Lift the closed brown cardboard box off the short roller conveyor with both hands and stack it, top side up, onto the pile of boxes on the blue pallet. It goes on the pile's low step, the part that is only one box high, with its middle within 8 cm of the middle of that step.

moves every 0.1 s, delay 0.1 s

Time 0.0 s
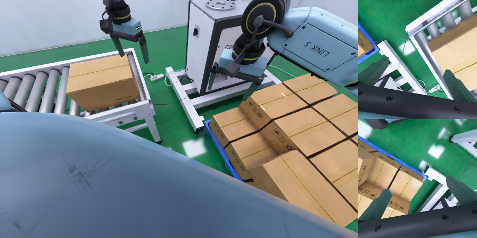C558 R543578325500600500409500541110e598537277 L453573367500600500408500540110e403496318 E524558

hold
E503491
E510472
E517453
E518449
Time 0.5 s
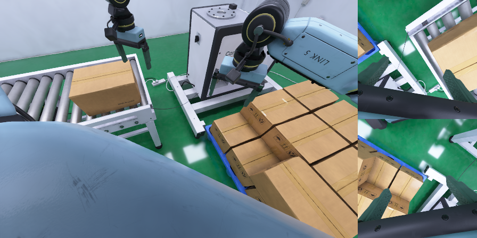C555 R544579323500600500410500543110e599538274 L456574367500600500409500542110e405497319 E525555

E513463
hold
hold
hold
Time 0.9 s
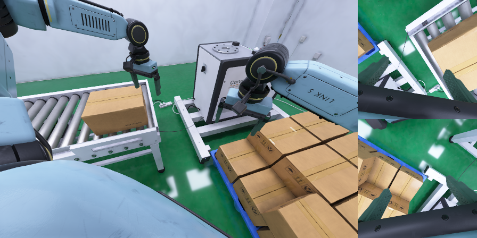C546 R549581319500600500412500548110e601541267 L464577367500600500412500547110e410500322 E529546

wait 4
L499499501
L496498503501498500500
L491496506501496500500
L487495509502495500500e494498495
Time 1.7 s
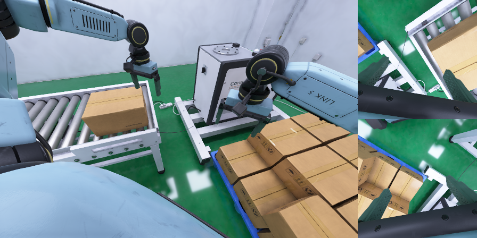C546 R549582318500600500412500548110e601541267 L463576368500600500411500546110e409500321 E529546

L482493512503493499500e492497493
L478490514503491499500e489497491
L473489515503490499500e488498491
L468488516504489499500e487498489
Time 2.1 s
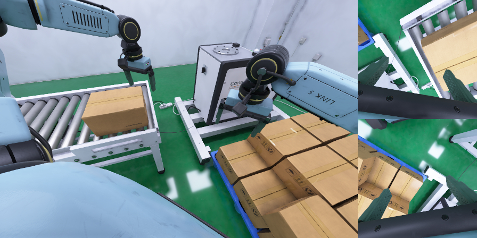C546 R549581318500600500412500548110e601541267 L456573373501600504407499537110e406500319 E529546

L464487517504487498500e485499487
L460487517504485498500e484500487
L455488516504484498500e482501485
L452489514505484497500e481503484
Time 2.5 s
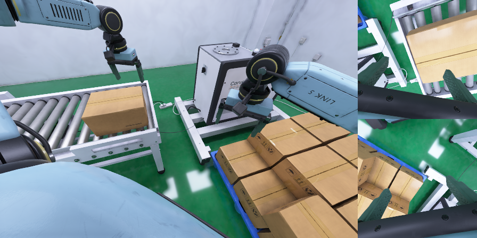C546 R549581318500600500412500548110e601541267 L441568380502600509402500518110e399499314 E529546

L449490512504483496500e481505484
L447492510504482496500e481507484
L446496507503481496500e481511485
L446500504502481495500e482513485
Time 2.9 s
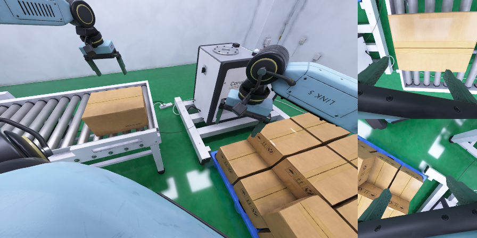C546 R549582318500600500412500548110e601541267 L419564385505599516400506493110e391502306 E529546

L446505502502481494500e483514486
L448509500502481493500
L452514498501482493500
L455518497500483493500e487523492
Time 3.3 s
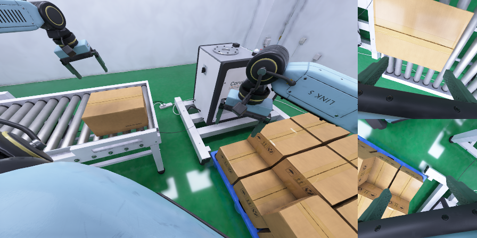C546 R549581318500600500412500548110e601541267 L397566386509597521407516466110e383508300 E529546

L460522496499483493500e489524494
L465526496498484493500e492525495
L471528496498485493500e494525499
L477530497498487493500e496525501
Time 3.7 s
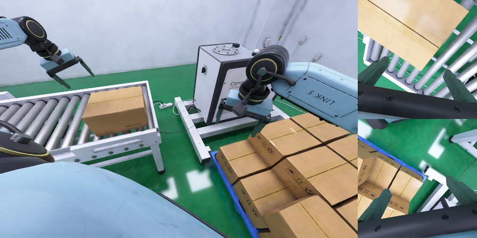C546 R549582318500600500412500548110e601541267 L380575384515596523421525444110e378519297 E529546

L483529499497488494500e500521504
L488528501497489495500e501521507
L491527503497490495500e504520509
L496524506498491496500e506517512
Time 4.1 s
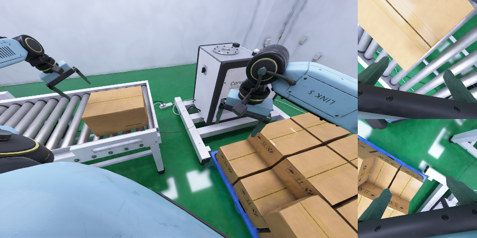C546 R549581318500600500412500548110e601541267 L372587384520595522435530430110e378528299 E529546

L499522506497492497500e507515512
L501517508498494497500e508514513
L502512511499494498500e509512513
L503509512499495499500e510510514
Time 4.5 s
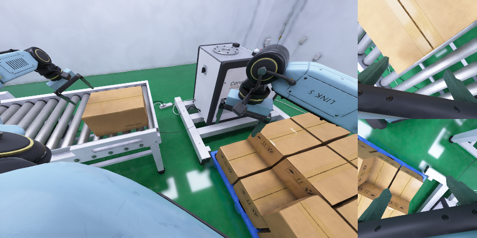C546 R549581318500600500412500548110e601541267 L372597387523595521445531422110e381536304 E529546

L504505513499495500500
L504500514499496501500e511503515
L503497513500497502500
L501492514500497502500e512494514
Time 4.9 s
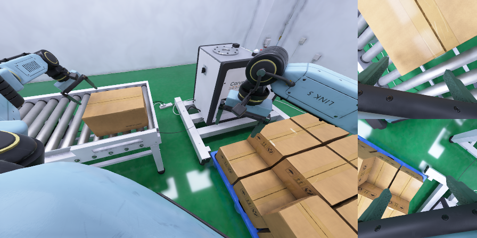C546 R549582318500600500412500548110e601541267 L373599392522595521451530418110e386539310 E529546

Re500499501 L500491511500497502500e511489513
L499489510500497502500e509490510
L497489508500498503500e508493508
L498488507500499503500e507494507
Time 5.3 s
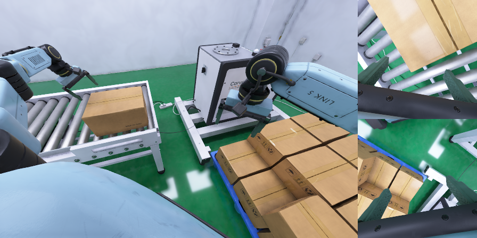C546 R549582318500600500412500548110e601541267 L373595398518596523454528416110e390536315 E529546

L497488506500499503500e506494506
L497489505500499503500e505495505
L497491504500499502500e504496504
Re500500501 L498492503500499501500e503495503
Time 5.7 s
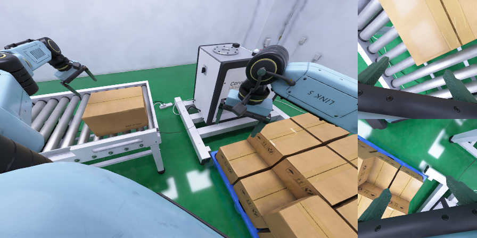C546 R549582318500600500412500548110e601541267 L372589400513596523454526415110e393534318 E529546

L498493502500499501500
L498495501
hold
hold
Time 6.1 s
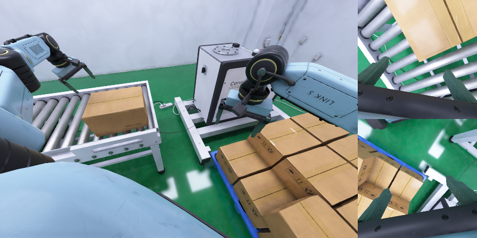C546 R549582318500600500412500548110e601541267 L371586401511597523455526415110e395532320 E529546

hold
hold
R497502502501502501500
R492506507502506502500
R486510512504511504500e495504503
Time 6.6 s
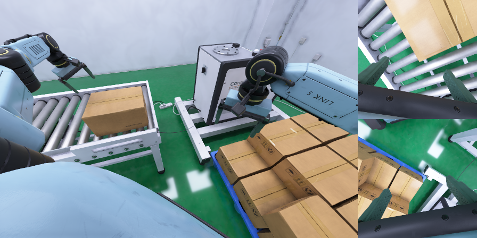C546 R549582319500600501413500549110e601542267 L371586401511597524455526415110e395532320 E529546

R481514516506515506500e494504504
R476517520507518508500e492506505
R471520523507522510500e489509506
R466521525508525512500e486512507
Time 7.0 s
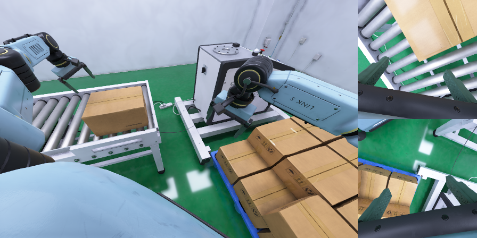C546 R540588327491599511428486568110e598543269 L371586401511597524455526415110e395532320 E529546

R462521527508527515500e486512506
R458522528508527518500e484513507
R456519527507527520500e484513506
R454518524506527522500e482515506
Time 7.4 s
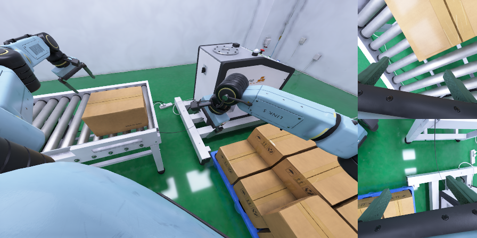C546 R525597337478594525460468586110e591548272 L371586401511597524455526415110e395532320 E529546

R453514522505526524500e483512505
R453512518503523526500e483513504
R455509514501520526500e484512503
R456507510500517526500e483513503
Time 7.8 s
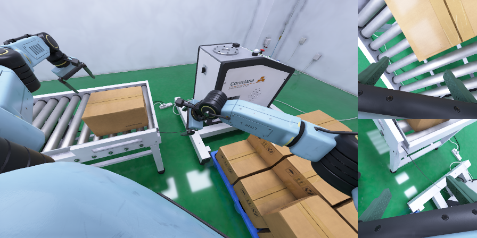C546 R503604347458580544512457590110e583554274 L371586401511597524455526415110e395532320 E529546

R460504507499514524500e485511502
R463502503498511522500e486511501
R469500501497508520500e488508501
R474500499497506517500e490506501
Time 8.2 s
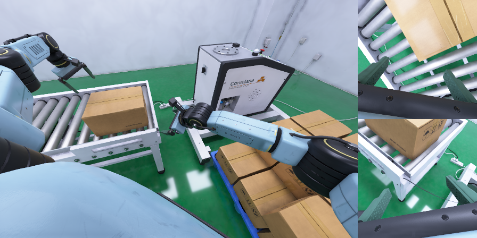C546 R486605349443564551542469585110e576559275 L371586401511597524455526415110e395532320 E529546

R481499499498504512500e493505500
R488499498498502508500e496503500
R494499499499501504500e498501500
Re499500500
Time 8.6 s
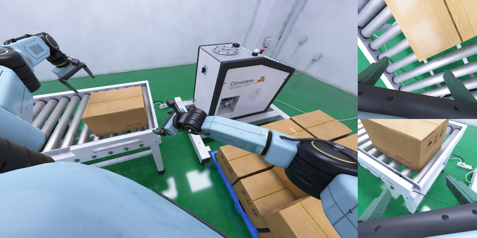C546 R479605349436556552551480584110e573561276 L371586401511597524455526415110e395532320 E529546

hold
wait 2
R500502500 L500502500
R500508500e500508500 L500507500e499507499
R500514500e501514500 L500513500e499513499
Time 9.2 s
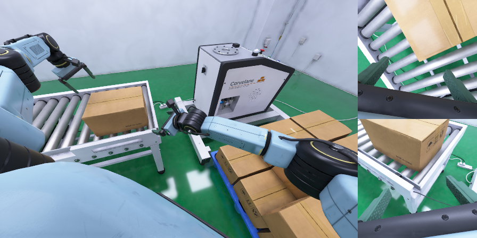C546 R479606349436556553551480584110e573561276 L371587401511597524455526415110e395532320 E529546

R500515500e501515500 L500515500e499515499
R500508500e501509500 L500509501e499510500
Re500503500
hold
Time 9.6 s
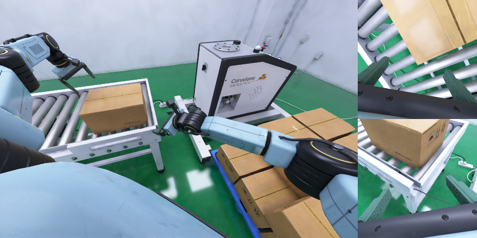C546 R479605349436556553551480584110e573561276 L371586401511597524455526415110e395532319 E529546

hold
hold
L501513502500500504500
L502527504500499508500
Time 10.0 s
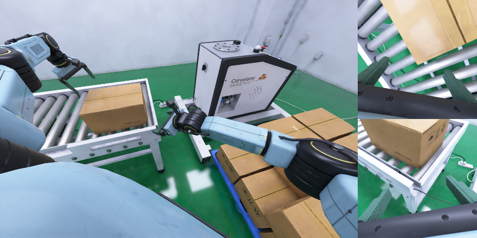C546 R479605349436556553551480584110e573561276 L371586401511597524455526415110e395532320 E529546

L502533505499499509500
L501532504499499508500
L502532503499500506500
L502531501499500504500
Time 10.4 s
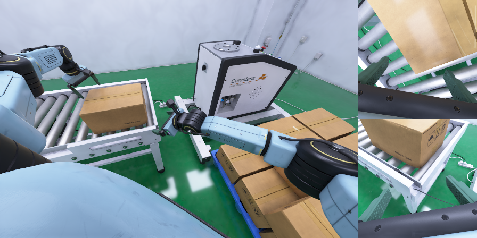C546 R479605349436556553551480584110e573561276 L372597403501597523453521414110e396536320 E529546

L506523497498500499500
L510515493497501495500
L511508490496502492500
L510503487495502491500
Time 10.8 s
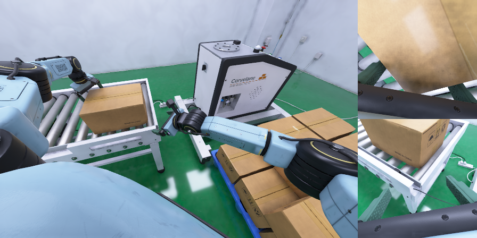C546 R479605349436556553551480584110e573561276 L374609402499598520453517414110e398540322 E529546

L508501484495502490500
L508501481494503490500
L508500479494504490500
L507500476495504491500
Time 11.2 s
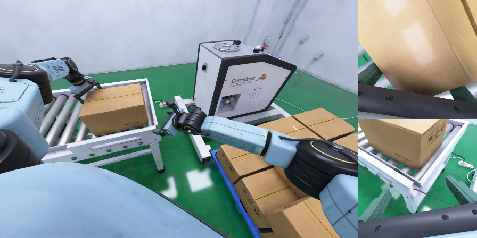C546 R479606349436556553551480584110e573561276 L378610396514598512454517413110e398542322 E529546

L508500475496504492500
L507500475497503494500
L507499476498503496500
L507497479499503497500
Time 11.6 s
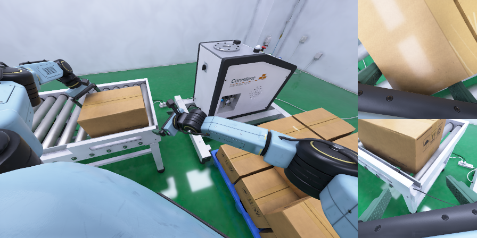C546 R479606348436556552551480584110e573561275 L380611388525597506455517412110e391540315 E529546

L507493483502503499500
L507487488505503501500
L508482489507504501500
L508480490508503501500
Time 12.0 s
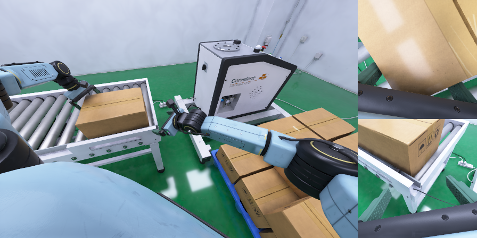C546 R479606348436556552551480584110e573561275 L383610382525596509455520413110e383537306 E529546

L510481490507502500500
L513482491507502500500e488498476
Re501502499 L517483493506503499500e490501481
L522485495505503499500
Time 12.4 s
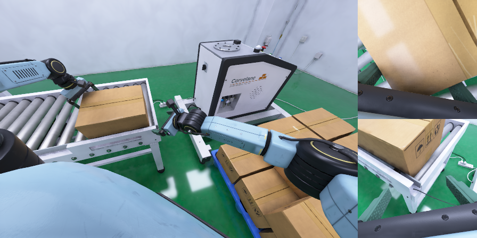C546 R479606348436556552551480584110e573561275 L384604381522596520454528416110e377534295 E529546

L524487497504503498500
L522488497503503498500
L520485497501503500500
L520480497500502503494
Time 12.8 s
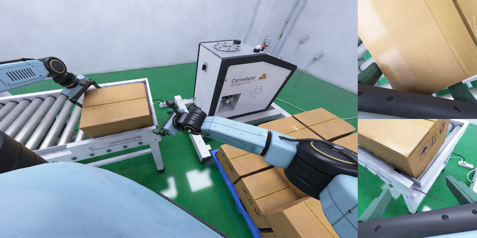C546 R479605348436556552551480584110e573561275 L390600380520594528453534419110e374534291 E529546

L520475496500502506500
L520472495500502507494
L521472496500502506500
L520476498501502504494
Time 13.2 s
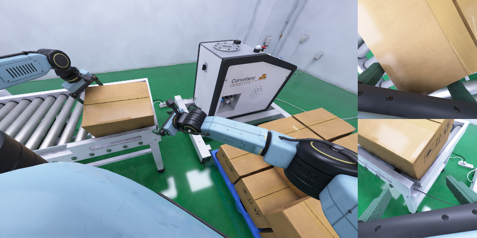C546 R479605349436556553551480584110e573561275 L394592379508596528450528418106e374533291 E529546

L516484499
L513491500501502497494
hold
L511495500501502497504
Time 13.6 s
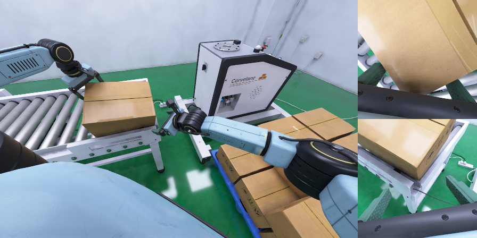C546 R479605349436556553551480584110e573561275 L396587379501596527448524418104e375533292 E529546

hold
hold
R498501503500499502492 L514491499501502498500
R494501507500499503480 L517486498501502500500
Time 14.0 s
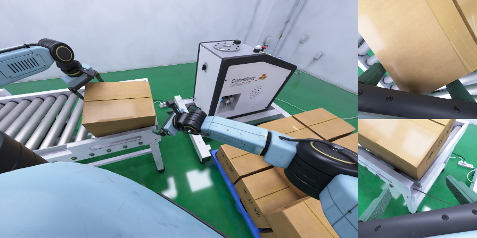C546 R479605349436556553551480584110e573561275 L396587379501596527448524418104e375533292 E529546

R492502509500499504500 L520482498502501502500
R492502510499498504492 L521482497502501502504
R492502510499498504500 L521483497502502501500
R493501509500499504500e487497503 L519485498502502500500
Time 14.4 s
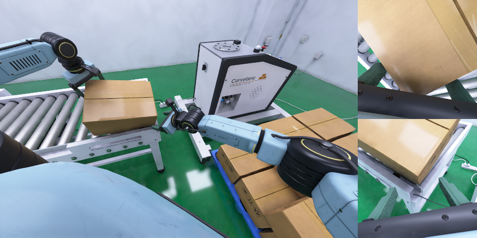C546 R476606352432553550550483585082e568560277 L399582378493596528447520417103e375533293 E529546

L517489499502502499504
R500499502
hold
hold
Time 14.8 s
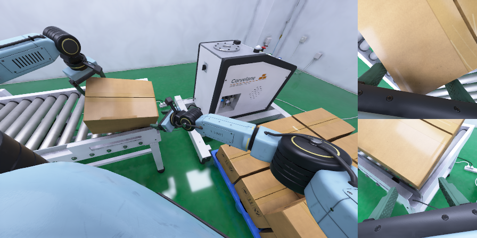C546 R474607355430551550550485585082e565560278 L401579378488595528447518417102e376533294 E529546

hold
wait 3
R502499499
hold
hold
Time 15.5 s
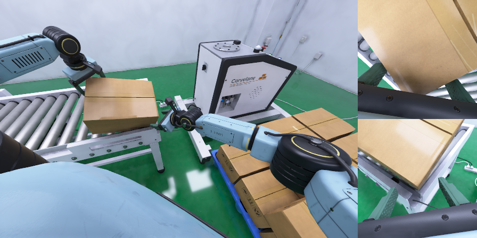C546 R474607355430551550550485585082e565560278 L401578378488595528446518417102e376533294 E529546

hold
R495501503500500500494 L510499500
R489502506 L507499500
R487502506499499500494
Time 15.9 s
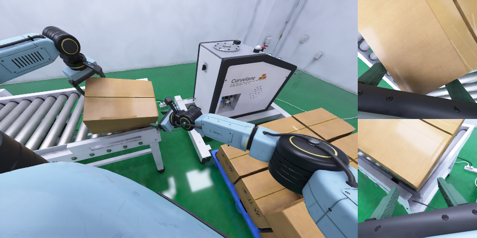C546 R472607355430551550550485585076e564560278 L400579378488595528446518418102e376532294 E529546

R491501504 L508498499
R495499502500500501496
R499499501
hold
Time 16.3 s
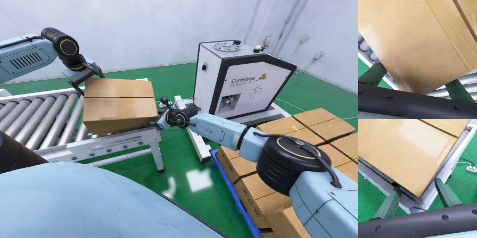C546 R469608357429551549549486586068e558561278 L400579378489595529446519418102e375532293 E529546

R501500500500500500494
hold
R500499500500500500494
hold
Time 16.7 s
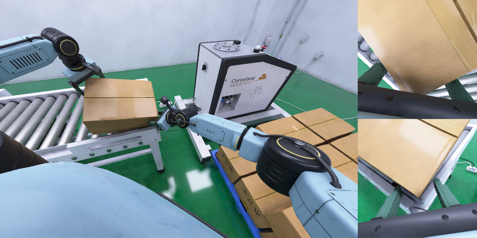C546 R469608357429552549549486586061e558562278 L400579378489595529446519418101e375532293 E529546

R499498500501500501494 L509496500501502497504
hold
R498497501501500501494
hold
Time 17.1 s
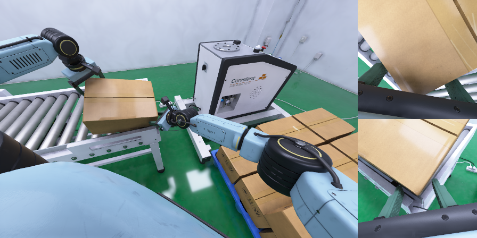C546 R470608357429552549549486586056e558562278 L400579378489595529446519418101e375532293 E529546

R497497501500501501494
hold
R496496502501500501500
L510496499500501496500
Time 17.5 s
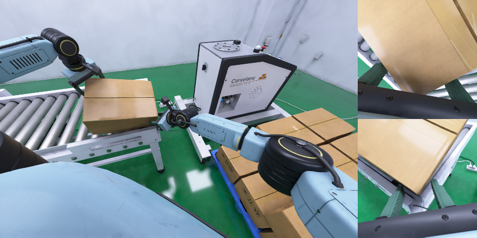C546 R470609357430552548549486586053e559561278 L400579378489595529446519418101e375532293 E529546

R496496502501500501494
hold
R496496502502500501504
R493495502 L509499499501501497504
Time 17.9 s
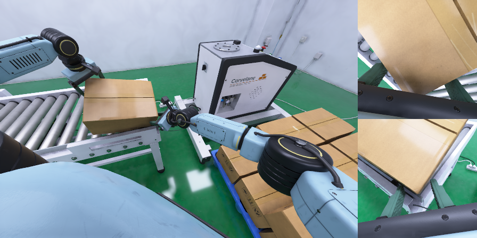C546 R470609357430553548549486586052e558561278 L399580378489595529446519418100e375532293 E529546

R490493503 L508500498
R490483503501500502504 L510493497
R491472502 L513481498500503496500
R493459501502501503500 L514471498500503495500
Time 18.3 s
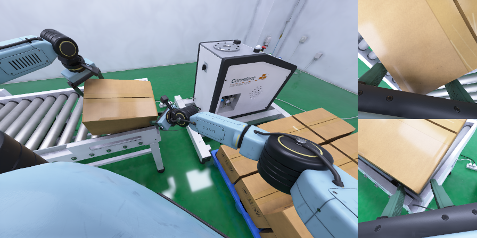C546 R470608357431555547548487586051e558560278 L399579377488595528447518417100e375532292 E529546

R494452498503501503504 L515466497500504494504
R494453496501500503500 L516470498499504494500
R496455495500500502500 L517474499498504493504
R500458493498501499500 L521483499497504490500
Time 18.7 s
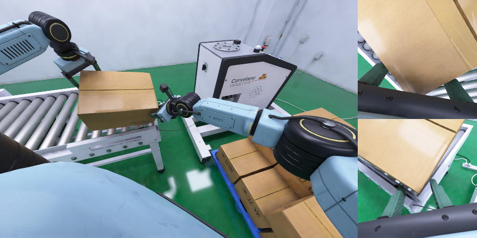C546 R472596356434558548549486586050e563549280 L400570377491596527447519417098e376532294 E529546

R504461491497501497500 L524492499495505488500
R508465489495502496504 L528501499493505486500
R511468488495502494500 L533506498493505485504
R514471488495502493500 L536510496493505484500
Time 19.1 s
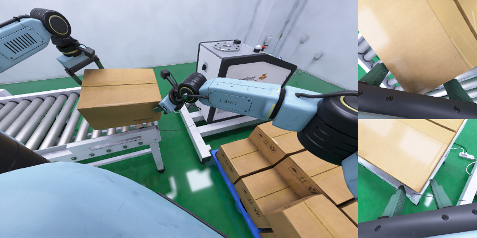C546 R480584352444571543551488585049e568536281 L406570377505598518446518417096e378532298 E529546

R516474489495502494500 L540511496493505485504
R518480490496502496500 L543512495493505486500
R519487492497502497500 L544511494495504488500
R516495494499501499500 L542511494496504490500
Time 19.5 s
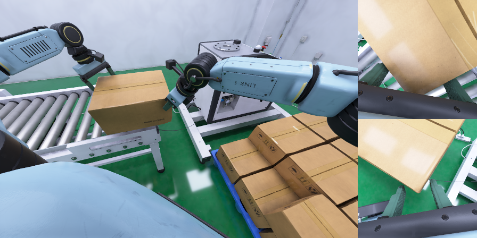C546 R492578347457582537552489584049e573526280 L418578376520598508446517418097e380532302 E529546

R511500497500500502500 L536508495497503492500
R502498499 L526501495
R494494500503500504500
hold
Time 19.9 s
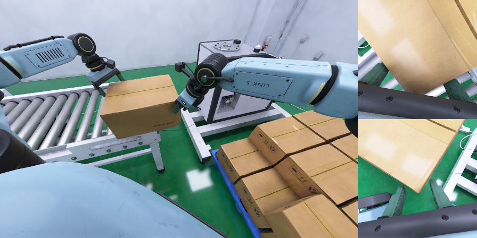C546 R500580345460585535553490584048e578525278 L426585375524597504445517418096e382533304 E529546

R489491501503499504504
hold
hold
R501491499 L525490496
R515491497 L539491494
